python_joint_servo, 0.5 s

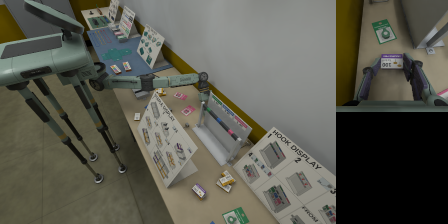R joints 48 100 -110 41 -110 84 91, 824 -492 29, -7 -65 -75, -99 10 0, 55. Torso joints 619. Base. Camera 237 -1042 847, 30 61 -73, 89 -45 -2
arm.servo_j([0.832, 1.739, -1.914, 0.717, -1.920, 1.465, 1.588])
arm.gripper.move(0.055)
torso.move(0.619)
base.move(0.000, 0.000, 0.000)

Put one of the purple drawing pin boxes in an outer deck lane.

arm.servo_j([0.831, 1.745, -1.912, 0.716, -1.917, 1.470, 1.583])
arm.gripper.move(0.046)
